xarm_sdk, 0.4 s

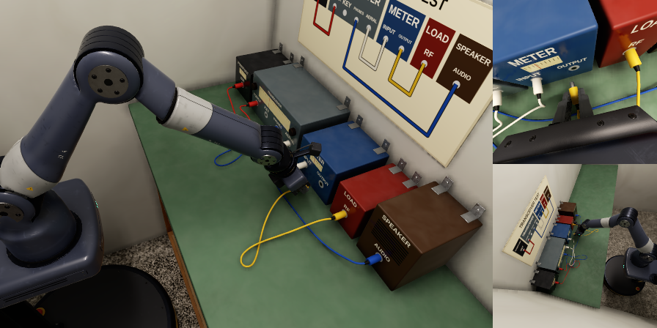R 688 -125 55, 54 1 -84, 1 -100 0, 16. Base. Camera 294 -584 730, 31 62 -72, 91 -41 4
arm.set_servo_cartesian([687.5, -124.9, 55.0, -179.9, -32.7, 0.3])
arm.set_gripper_position(121)
base.move(0.0, 0.0, 0.0)

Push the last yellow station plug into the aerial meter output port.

arm.set_servo_cartesian([695.8, -131.8, 57.5, -179.9, -32.6, 0.5])
arm.set_gripper_position(0)
